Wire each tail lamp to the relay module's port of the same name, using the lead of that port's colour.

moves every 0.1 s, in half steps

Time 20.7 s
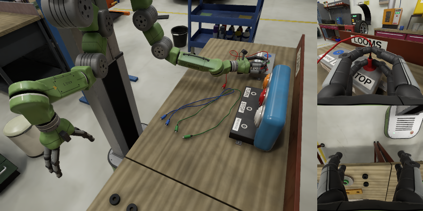C544 R411631335500600500548500588126t518426647i518574647m482574647r482426647e423592407 L620645465600502504504499400000t519509644i518497642m482489645r482511645e488621487

L499494502t500482490i500521487m500530483r500470483
Lt500483491i500520488m500529484r500471484
Lt500484491i500519489m500527485r500472485
Lt500484492i500518490m500527486r500473486
R498500501499500496500t500504500i500496500m500496500r500504500 Lt500485493i500517491m500526487r500474487
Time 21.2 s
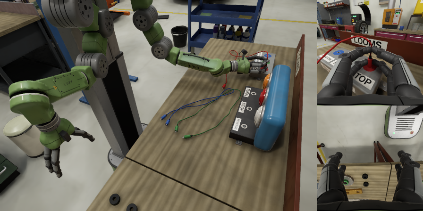C544 R411631335500600500548500588126t518426647i518574647m482574647r482426647e423592407 L620645465600502504504499400000t519509644i518496642m482489645r482512645e488621487

R498500499494504486500t500509500i500491500m500491500r500509500 L499498502t500493497i500507497m500516493r500484493
R499500498489506474500t500512500i500489500m500489500r500511500 Lt500505500i500492502m500500499r500499499
R501500496485508463500t500510500i500489500m500489500r500511500 L499500502t500512502i500484504m500491501r500508501
R512498495482508462500t500507500i500489500m500489500r500511500 L496500501t500513502i500482504m500490501r500509501
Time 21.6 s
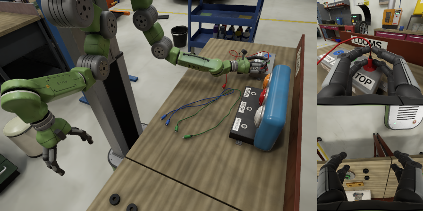C544 R412631334517598493551498586108t518438647i518562647m482562647r482438647e423595408 L621645465600502504504499400006t519513645i518491644m482487645r482514645e489621487

R533494493478508473500t500505500i500489500m500489500r500511500 L481498501t500509502m500490502r500510502
R560490487477506485500t500505500i500489500m500489500r500511500 L463496498i500495501m500495501r500505501
R586488480478498496500t500506500i500489500m500489500r500511500 L446488493499500498500m500499500r500501500
R604486475477490502500t500507500i500489500m500489500r500511500e494544513 L428480484497500495500
